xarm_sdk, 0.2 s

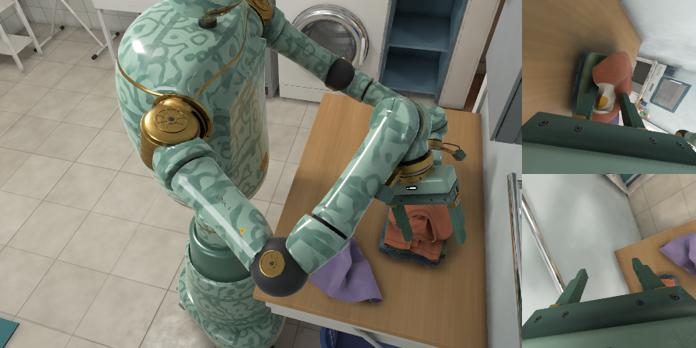R 538 -267 1151, 43 -31 -85, -85 18 -49, 80. L 567 56 874, 5 -84 -54, 4 -54 84, 40. Base. Camera 416 -757 1790, -24 64 -73, 96 28 -6
right.set_servo_cartesian([538.3, -266.5, 1151.2, -149.9, -10.7, -108.2])
right.set_gripper_position(618)
left.set_servo_cartesian([566.7, 55.9, 874.0, 122.6, 0.3, 3.5])
left.set_gripper_position(312)
base.move(0.0, 0.0, 0.0)

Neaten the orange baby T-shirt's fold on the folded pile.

right.set_servo_cartesian([538.3, -266.6, 1151.2, -149.9, -10.7, -108.2])
left.set_servo_cartesian([566.5, 58.5, 874.5, 122.7, 0.2, 3.5])
base.move(0.0, -0.1, 0.0)
